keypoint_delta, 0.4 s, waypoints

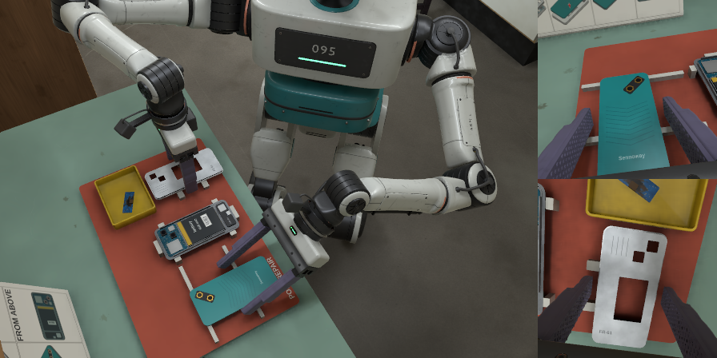R -171 836 590, 0 100 1, -49 0 87, 86. L -45 832 336, -72 57 -40, -49 0 87, 88. Camera 870, 1 83 56, 100 -1 0

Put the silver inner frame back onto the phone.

R500503500481499535520499466 L500502500519500465481500535
